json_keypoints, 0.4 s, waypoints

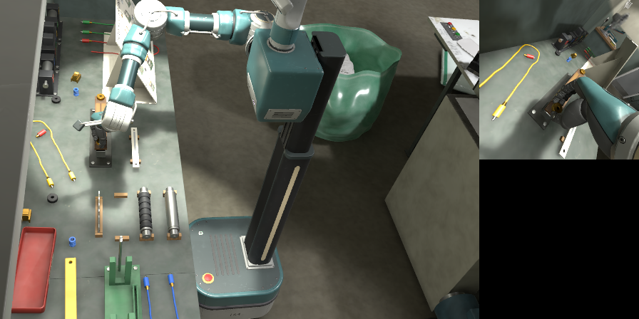R 548 -4 96, 0 -1 -100, 27 -96 1, 17, tips 16 30 124, 24 60 125, 6 63 125, -10 42 56, -22 42 51. Base. Camera 574 1259 1389, -25 -65 -72, -97 18 18
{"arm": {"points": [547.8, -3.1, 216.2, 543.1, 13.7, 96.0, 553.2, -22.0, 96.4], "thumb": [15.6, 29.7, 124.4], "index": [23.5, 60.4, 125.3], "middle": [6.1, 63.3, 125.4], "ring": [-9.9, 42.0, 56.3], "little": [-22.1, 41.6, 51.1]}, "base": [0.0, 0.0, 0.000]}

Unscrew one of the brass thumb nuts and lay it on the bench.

{"arm": {"points": [547.7, -3.6, 216.2, 537.7, -0.7, 96.2, 558.2, -8.6, 96.3], "thumb": [15.5, 47.2, 119.2], "index": [22.1, 52.8, 122.6], "middle": [5.9, 53.9, 121.6], "ring": [-10.0, 41.5, 56.8], "little": [-21.7, 41.7, 51.0]}}
